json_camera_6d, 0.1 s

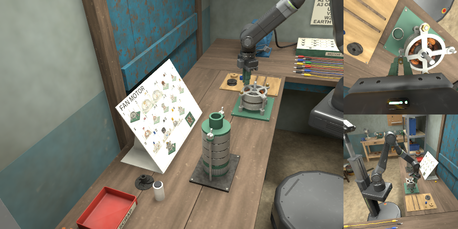R 353 -159 1268, 9 83 56, 24 52 -82, 13. Base. Camera 726, -9 -83 -56
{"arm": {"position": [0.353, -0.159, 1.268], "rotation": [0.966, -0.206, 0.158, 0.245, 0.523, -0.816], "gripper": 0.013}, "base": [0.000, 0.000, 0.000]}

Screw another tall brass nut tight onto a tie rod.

{"arm": {"position": [0.353, -0.159, 1.267], "rotation": [0.994, -0.035, -0.103, -0.065, 0.562, -0.825], "gripper": 0.000}, "base": [0.000, 0.000, 0.000]}
